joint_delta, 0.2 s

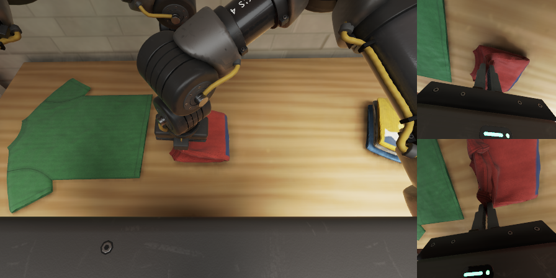R joints 109 -13 -106 118 -67 -8 40, 374 72 119, 24 14 -96, 2 -99 -14, 6. L joints 109 4 -120 90 -65 25 -4, 516 75 120, -11 4 -99, 2 -100 -4, 6. Torso joints 698. Base. Head 0 60. Camera 117 0 577, 50 0 -87, 0 -100 0

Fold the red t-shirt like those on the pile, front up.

R467475482463512469488499 L480517482510506473490499 B500500500 E499500
